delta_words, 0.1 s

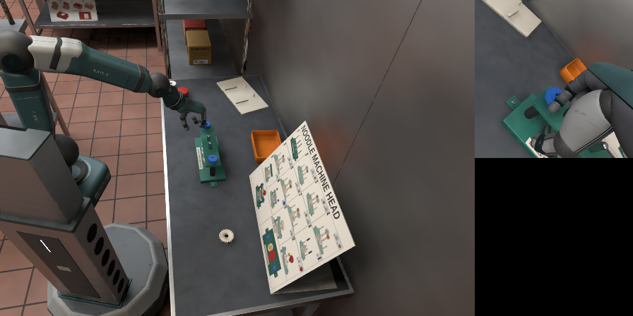R -103 773 863, 0 100 0, 93 0 37, 22, tips 15 19 124, 15 70 125, 6 43 74. Base. Camera 883, 5 73 68, 100 -7 0

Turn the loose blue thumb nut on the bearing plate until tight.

R down 1 away 14 ccw 1 open 2t500500500i501504500m500500500 B500500500
